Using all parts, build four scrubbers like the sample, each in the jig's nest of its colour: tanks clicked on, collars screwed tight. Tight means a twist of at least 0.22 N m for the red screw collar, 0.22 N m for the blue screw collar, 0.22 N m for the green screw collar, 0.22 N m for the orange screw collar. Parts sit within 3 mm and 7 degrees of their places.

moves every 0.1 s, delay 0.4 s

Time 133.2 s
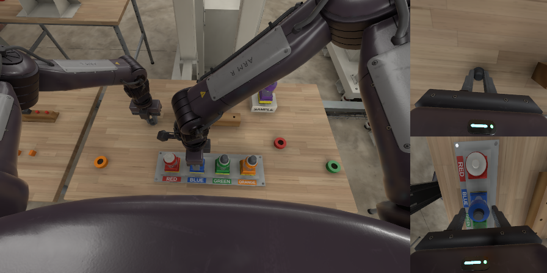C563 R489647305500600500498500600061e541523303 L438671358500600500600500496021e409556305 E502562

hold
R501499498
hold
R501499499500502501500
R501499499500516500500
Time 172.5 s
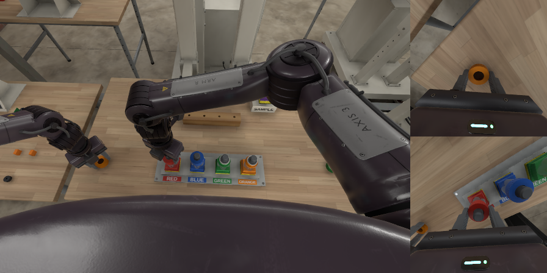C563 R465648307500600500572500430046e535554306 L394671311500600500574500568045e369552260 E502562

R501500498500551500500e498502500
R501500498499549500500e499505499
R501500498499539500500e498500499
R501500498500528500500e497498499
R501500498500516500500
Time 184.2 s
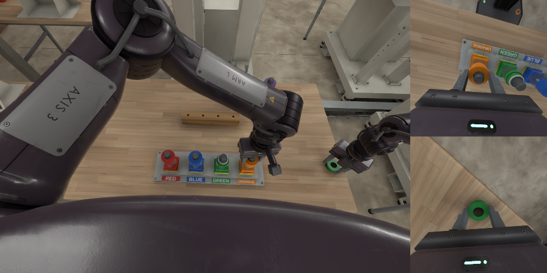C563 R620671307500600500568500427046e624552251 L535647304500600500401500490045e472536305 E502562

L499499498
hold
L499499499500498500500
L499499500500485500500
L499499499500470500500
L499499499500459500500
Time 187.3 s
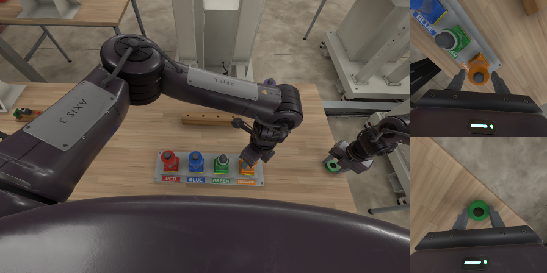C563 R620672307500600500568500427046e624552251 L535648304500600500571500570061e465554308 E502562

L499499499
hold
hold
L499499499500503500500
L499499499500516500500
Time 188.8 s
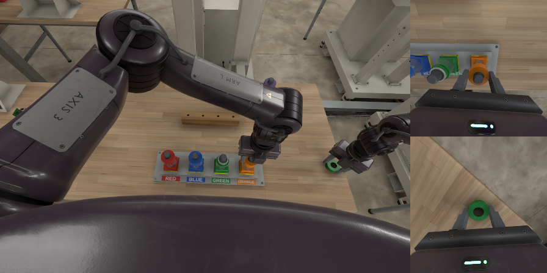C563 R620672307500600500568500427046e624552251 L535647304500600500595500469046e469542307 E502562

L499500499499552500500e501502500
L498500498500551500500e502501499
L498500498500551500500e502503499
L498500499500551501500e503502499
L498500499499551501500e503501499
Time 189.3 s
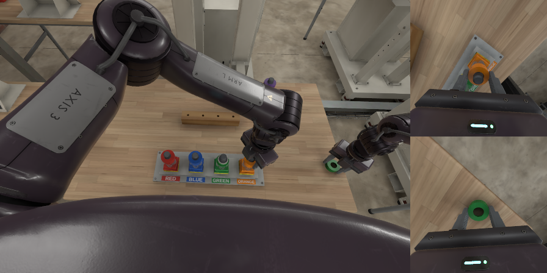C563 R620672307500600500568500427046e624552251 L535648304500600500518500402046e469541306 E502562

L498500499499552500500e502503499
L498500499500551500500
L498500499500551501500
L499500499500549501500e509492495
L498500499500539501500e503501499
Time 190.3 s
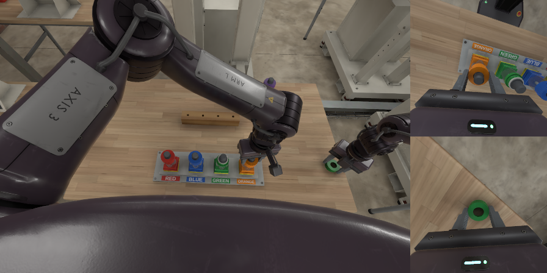C563 R619672307500600500568500427046e624552251 L534648304500600500400500496046e471538305 E502562

L498500499500499501515
hold
hold
hold
hold
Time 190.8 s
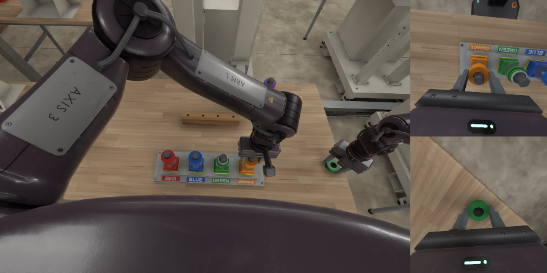C563 R619672307500600500568500427046e624552251 L535648304500600500400500504046e471537305 E502562

hold
L500499499500498500500
L499499499500484499500
L499499499500467499500
L499499499500456500500
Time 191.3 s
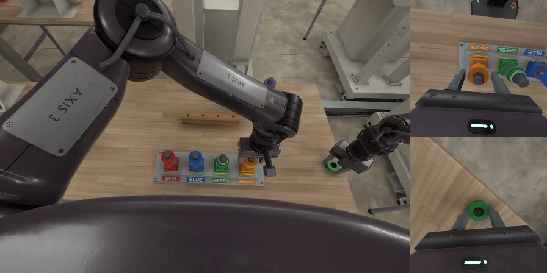C563 R620671307500600500568500427046e624552251 L534648304499600500400499504061e472537305 E502562

L499500499500450500500
L499500499500448500500
L499499499500447500500
L499499499501447500500
L499499499501448500500
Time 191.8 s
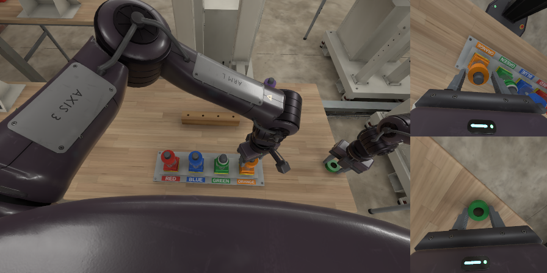C563 R620671307500600500568500427046e624552251 L534648304500600499423500436061e468543307 E502562

L499499499500448500500
L499500499500447500500
L499500499500447500500e501507499
L499499499500447500500e502502499
L499499499500447500500e504501499
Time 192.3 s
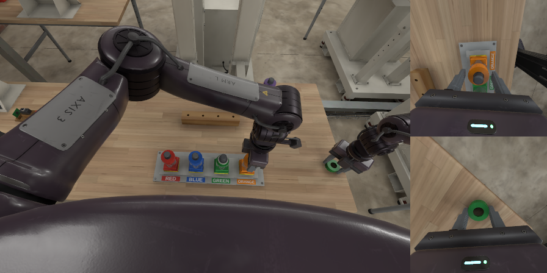C563 R620671307500600500568500427046e624552251 L535648304500600500502500400061e465553308 E502562

L499500498500447500500e504499499
L499499499500447500500e504501499
L499499499500447500500e504500499
L498500499500447500500e503502499
L499499499500448500500e503500499
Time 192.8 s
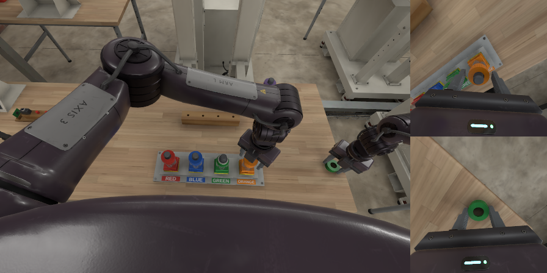C563 R620672307500600500568500427046e624552251 L535648304500600500591500458061e465555308 E502562

L499499499500447500500e503501499
L499499499501447500500e504500499
L499499499500447500500e504498499
L499499499500448500500e503500499
L498500499500448500500e504499499
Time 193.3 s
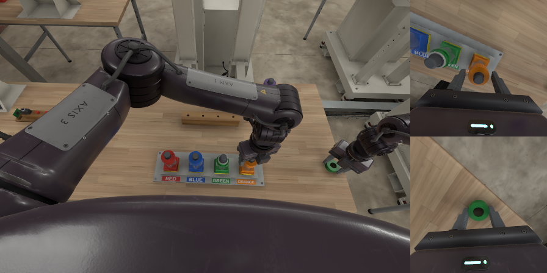C563 R620672307500600500568500427046e624552251 L535648304500600500589500545061e465555308 E502562

L498500499500449500500e503502499
L499499499500459500500e502503499
L499499499500472500500e504497499
L499499499500485500500
hold
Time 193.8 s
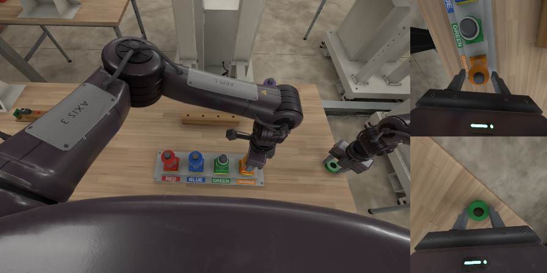C563 R620672307500600500568500427046e624552252 L534649304500600500503500600061e465555308 E502562

hold
L499499499500500500471
L499499499
hold
hold
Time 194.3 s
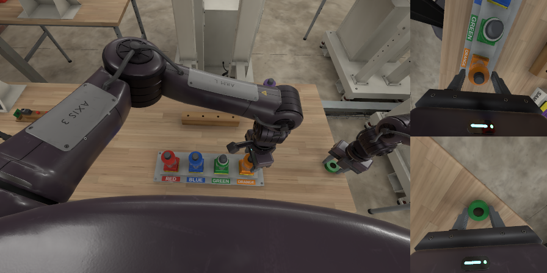C563 R620672307500600500568500427046e624552252 L535649304500600500484500599061e465555308 E502562

hold
hold
L498499499500503500500
L499499499500516500500
L499500499500531500500
L499500499501542500500e506484498
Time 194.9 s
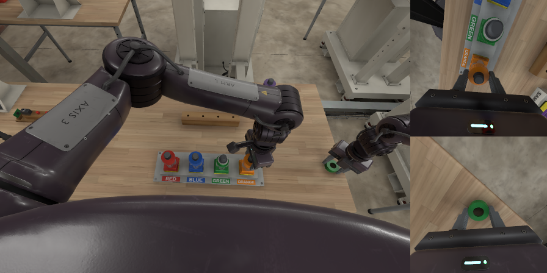C563 R620672307500600500568500427046e624552252 L535649304500600500484500599046e466555308 E502562

Re500504500 L499500499501548499500
L499500499500550500500e508484498
L499500499500550500500
L499500499500551500500
L498500499500551500500
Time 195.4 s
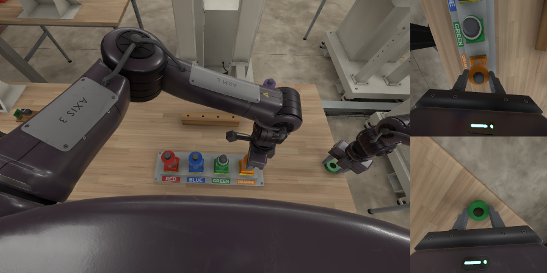C563 R620672307500600500568500427046e624552251 L535648304500600500543500590046e467549308 E502562

L498500499500551500500e504495498
L498500499500550500500e502502499
L499500499500550500500e501503500
L499500499500551500500e501502500
L499500499500551500500e501501500
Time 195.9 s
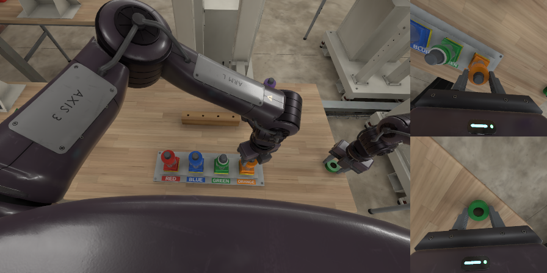C563 R619672307500600500568500427046e624552251 L534648304500600500600500507046e470542306 E502562

L498500499500551500500e502502499
L498500499500551500500e502501499
L498500499500551500500e502501499
L499500499500551500500e501502500
L499500499500550500500e501501500
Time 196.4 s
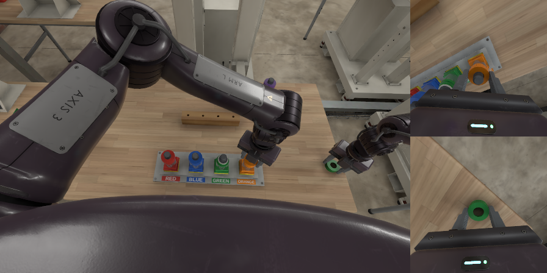C563 R620672307500600500568500427046e624552251 L535648304500600500570500428046e470542306 E502562

L499501499499550500500e504501498
L499501498500549500500e504501498
L498500498500539500500e502503499
L498500499499527500500
L499500499499515500500
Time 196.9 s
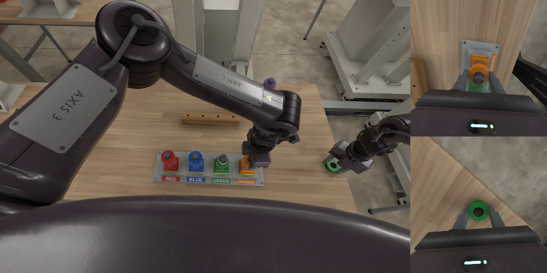C563 R620672307500600500568500427046e624552251 L535648304500600500481500402046e470542306 E502562

L499500498500506500500
hold
hold
L499500498500502500518
hold
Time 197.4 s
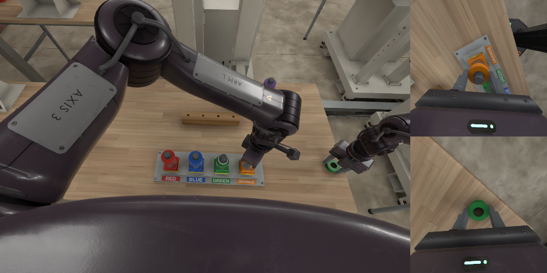C563 R620671307500600500568500427046e624552251 L534648304500600500443500418046e470541306 E502562

hold
hold
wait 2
L499498500
L498491500
R499499499 L495483500500499500500
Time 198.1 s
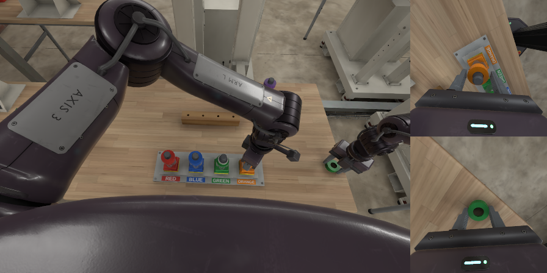C563 R620671307500600500568500427046e624552251 L534648304500600500442500419064e470541306 E502562

R497492499500499500500 L486479501500496500500
R492484499500497500500 L475478502500494500500
R480477499501493499500 L462482505500491500500
R468475498500489499500 L452488506500488500500
R458476498500485500500 L447494506500487500500
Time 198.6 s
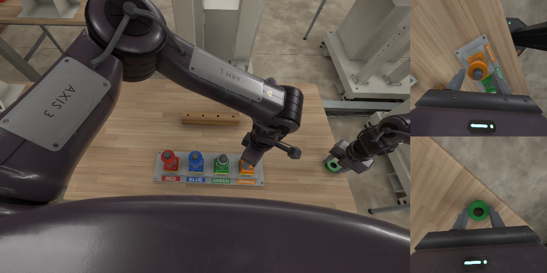C563 R619671307500600499568500427046e624552250 L532642304500600500444500417064e466537307 E502562

R453479498500482500500 L447497507500487500500
R452481498500481500500 L448498507499487500500
R452481498499481500500 L448499506499487501500
R452480498500481501500 L448500506500487501500
R452480498500482501500 L448500506500487500500
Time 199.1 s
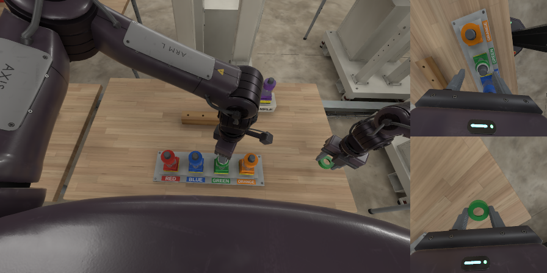C563 R602659306501600501583500445046e625550248 L508637308501600500462500407064e442533312 E502562

R452480498500482500500e491494530 L447499506500487500500
R451480497500481500500e489491534 L447499507500487500500
R451480498500481500500 L447500507500487500500
R451481498499481500500 L447500506500487501500
R452481498499482500500 L448499506500487501500
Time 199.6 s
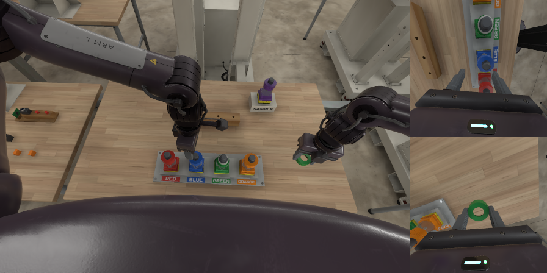C563 R576648306500600501597500477046e623548258 L479636312500600500487500401064e414532307 E502562

R452482498500482500500 L448499506500487500500
R451487497500481500500e468483542 L448499507500487500500
R451492497500481500500e463483541 L448499507500487500500e467511467
R452495499500482501500e461492536 L447500507500487501500
R453498498500482501500 L448500506500487501500
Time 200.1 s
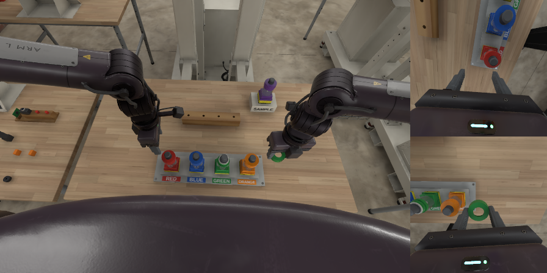C563 R550638305500600500599500513046e613544277 L451636316501600500512500401064e390533292 E502562

R457500498500483500500 L454499506501488500500
R462501498500484500500 L460499504500490500500
R469501498500487501500 L467499504500492501500
R476501498500490501500 L475498503500493501500
R485502498500494501500 L484498501500495501500
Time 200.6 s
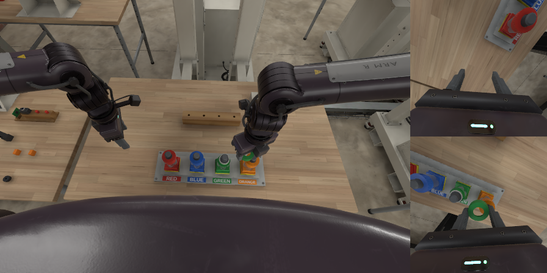C563 R525636304501600500589499546046e592539297 L424636320501600500535500406064e375538273 E502562

R492501499500496501500 L492499501
R497500499 L497499500
L500499499500499500500
R501499499501500500500
R501499499
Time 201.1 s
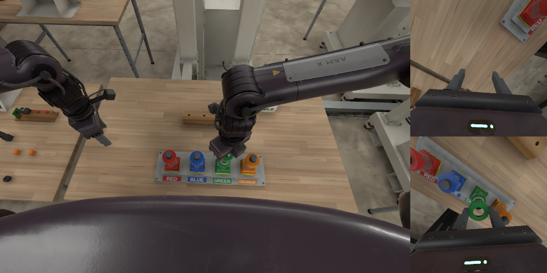C563 R512636304500600500579500561046e581541303 L411636322500600500545500411064e371540266 E502562

hold
hold
hold
L502499498
R503500499 L503499498
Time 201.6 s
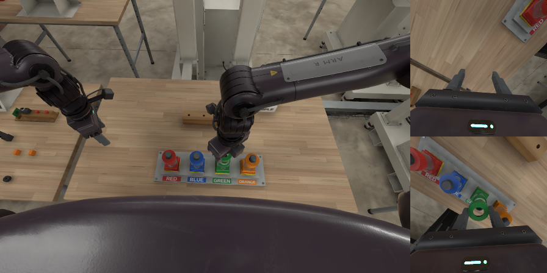C563 R512636304500600500579500561046e580540303 L410636322501600500546499411064e371540266 E502562

L504499498
R502500498
L502499499
hold
R501499499
R501501499
R502506499
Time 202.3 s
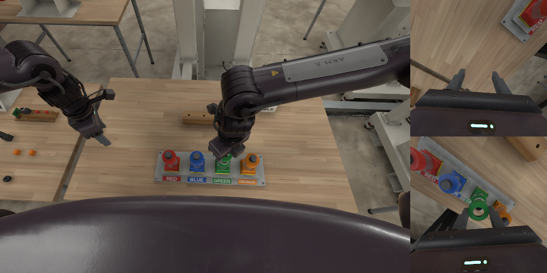C563 R512637304500600500579500561046e581541303 L411636322500600500546499411064e371540266 E502562

R503511499
R502514499
R501515499500500500500
R501513499
R501511499e495504502
R501508499
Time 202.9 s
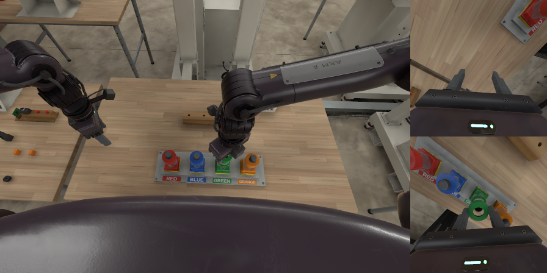C563 R513640304500600500579500561046e581543303 L411636322500600500546499411064e371540266 E502562

R501505499
hold
hold
hold
R501502498500516500500
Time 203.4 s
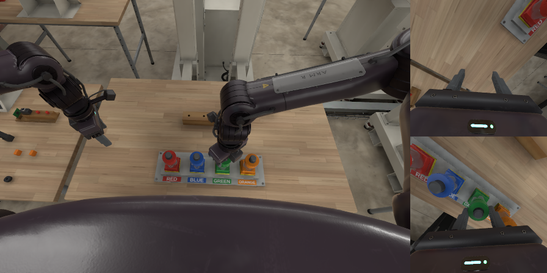C563 R513647304500600500579500561046e579546304 L411637322500600500546499411064e371540267 E502562

R501502498500533500500
R501502498500543500500
R501502499500548500500
R501502499500551500500e500506500
R501502499500552500500e497499501
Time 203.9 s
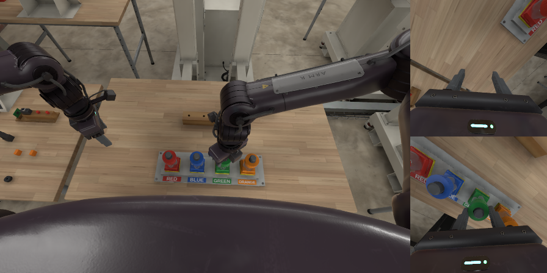C563 R513647304500600500588500547046e580548304 L411637322500600500546499411064e371540267 E502562

R501502499500551500500
R501502499500551500500e497499501
R501502499500552500500e497498501
R501502499500551500500
R501502499500551500500e499502501
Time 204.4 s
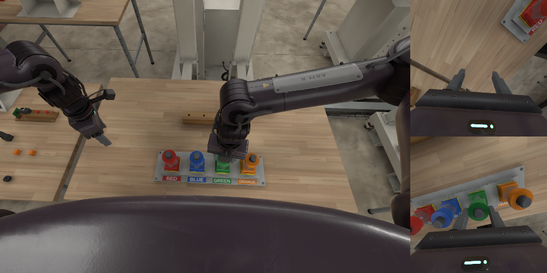C563 R512647305500600500591500459046e581551303 L411637322501600500546499411064e371540267 E502562

R501502500500551500500e497498501 Le501503501
R501502500500551500500
R502502500500552500500e499501500
R502502499500552500500e498497501
R502502499500551500500
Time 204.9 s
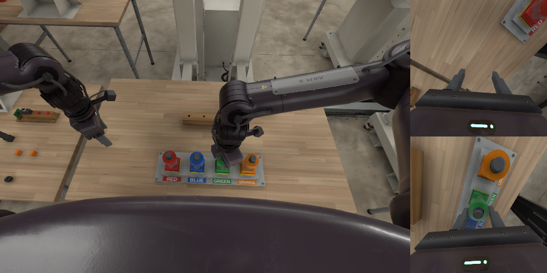C563 R512646305500600500519500402046e580549304 L411636322500600500546499411064e371539266 E502562

R502502499500550500500
R502502499500548500500e503511498
R502502499500539500500
R502502499500528500500
R502502499500515500500
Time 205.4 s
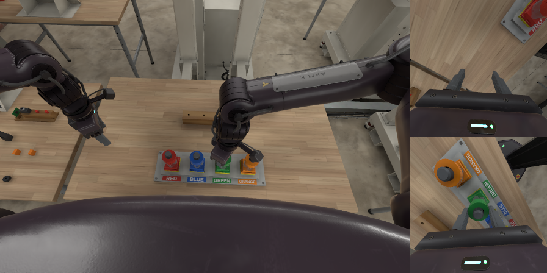C563 R512646305500600500430500428046e581551303 L411636322500600500546499411064e371539267 E502562

hold
hold
R502502499500500500515
hold
hold
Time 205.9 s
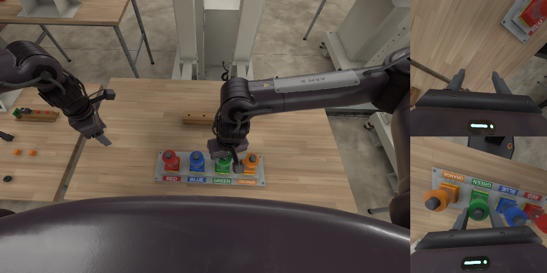C563 R512647306500600500404500474046e582555303 L411636322500600500546499411064e371539267 E502562

hold
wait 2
R500499498500497500500
R500499498500484500500
R501499498500469500500e498492502
R502499498500458500500
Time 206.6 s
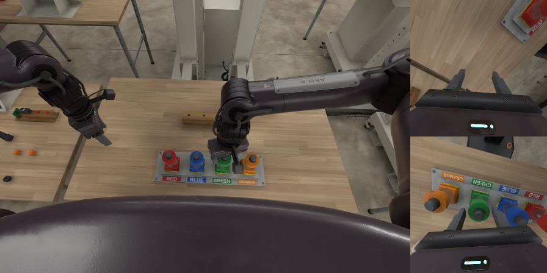C563 R513648305500600500404500474061e582555302 L411636322500600499546499411064e371539266 E502562

R501499499500452500500
R501500499500450500500e494487503
R501499499500450501500
R501499498500450500500
R501499498500449500500
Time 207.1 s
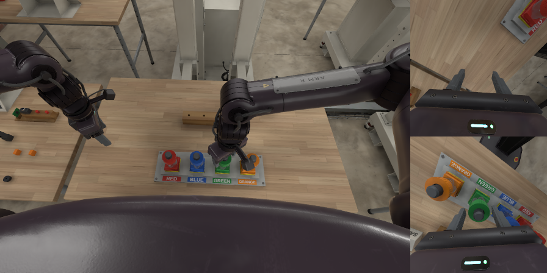C563 R513647305500600499436500423061e581551303 L411636322500600500546499411064e371539266 E502562

R501499499500449500500e495488502
R501500499500450501500
R501499499500450501500e495486501
R501499499500449500500
R501499499501449500500
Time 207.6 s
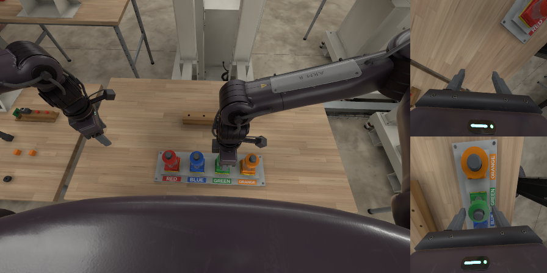C563 R512647305500600500517499401061e578545304 L411636322500600500546499411064e371539267 E502562

R501499498500449500500e493487501
R501499498500450500500
R501500499500450500500e491486501
R501500499500449501500
R501499499500449501500
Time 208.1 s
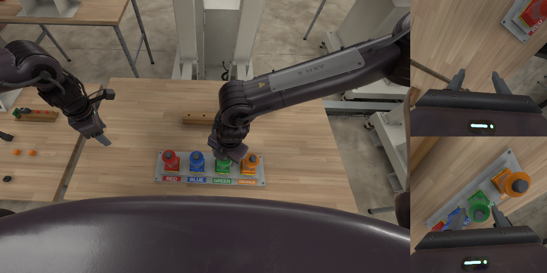C563 R513647305500600500590500457061e574537305 L411636322500600500546499411064e371539266 E502562

R501499498500449500500e490485499
R502499499500450500500
R501499499500450500500
R501499498500450500500
R501500498500449500500e496495500
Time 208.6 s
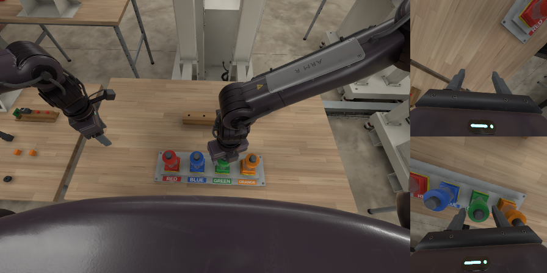C563 R513647305500600500586500550061e570530305 L411636322500600500546499411064e371540266 E502562

R501500499500452501500
R501500499500462501500e498498500
R501499499500473500500e503504501
R501499499500486500500
hold
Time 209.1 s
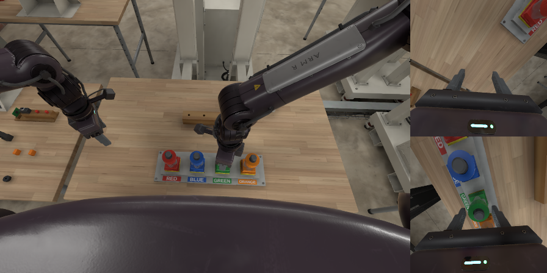C563 R513647305500600500509500600061e566525304 L412636322501600500546499411064e372539266 E502562

hold
R501499498500500500471
hold
R501500499
hold
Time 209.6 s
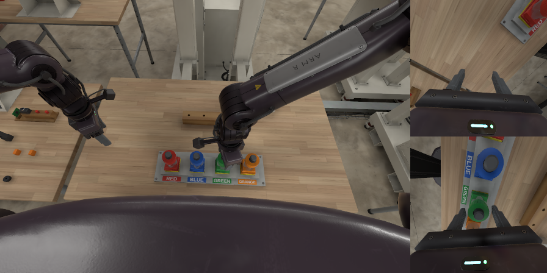C563 R513647305500600500475500597061e567526304 L411636322500600500546499411064e371539266 E502562

hold
hold
R501500499500503500500
R501500499500516500500
R501500499500531500500
R501500499501543500500
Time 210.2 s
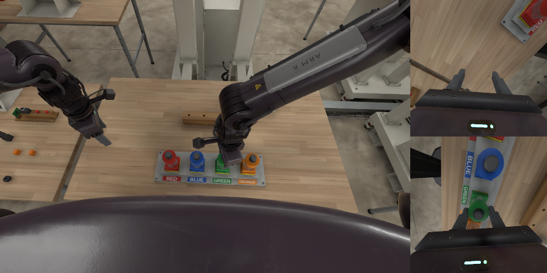C563 R513647305500600500475500597046e567526304 L411636322500600500546499411064e371539267 E502562

R501500499501549500500
R501500499500551500500
R501500499500551500500
R501500499501551500500
R501500499501551500500e506512500
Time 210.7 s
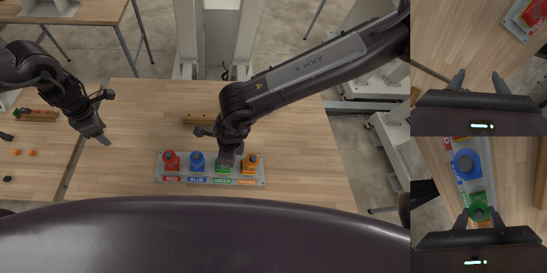C563 R513647305500600500535500594046e571531305 L412636322500600500546499411064e371539267 E502562

R501501499500551500500
R501501499500551499500
R502501499500551499500
R502501499500551500500e505513499
R502501499500552500500
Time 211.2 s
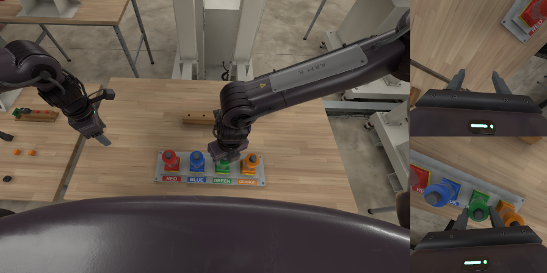C563 R512647305500600500597500524046e576539305 L411636322500600500546499411064e371539266 E502562

R502501499500551499500
R501501498500551499500e501511500
R501501498500551499500
R502501499500551500500
R502501498500552500500e504512498
